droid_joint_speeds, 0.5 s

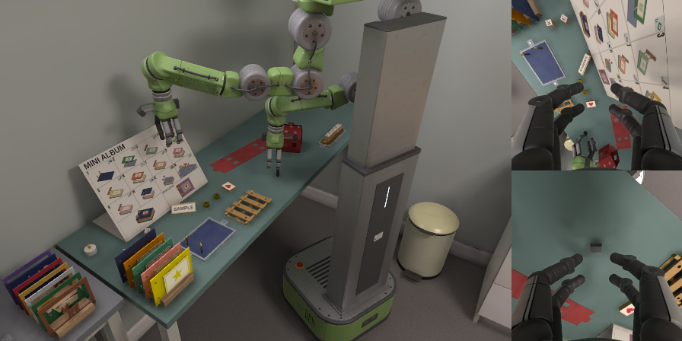R joints -73 -1 44 46 31 -104 -41, 220 240 66, 4 5 -100, -83 55 0, 39, tips 18 -28 147, 18 28 147, -18 27 146, -18 -27 146. L joints 68 1 79 30 124 144 -123, 263 637 283, 1 -1 -100, 100 1 1, 39, tips 18 28 147, 18 -27 146, -18 -27 146, -18 28 146. Torso joints 837. Base. Camera -874 966 925, 71 -42 -56, -52 -85 -2

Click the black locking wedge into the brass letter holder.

[0.00, 0.00, 0.00, 0.00, 0.00, 0.00, 0.00, 0.69, 0.000, 0.000, 0.000, 0.000, 0.000, 0.000, 0.000, 0.000, 0.000, 0.000, 0.000, 0.000, 0.05, 0.09, -0.03, -0.06, 0.00, 0.00, -0.04, 0.69, 0.000, 0.000, 0.000, 0.000, 0.000, 0.000, 0.000, 0.000, 0.000, 0.000, 0.000, 0.000, 0.000, 0.000, 0.000, 0.000]
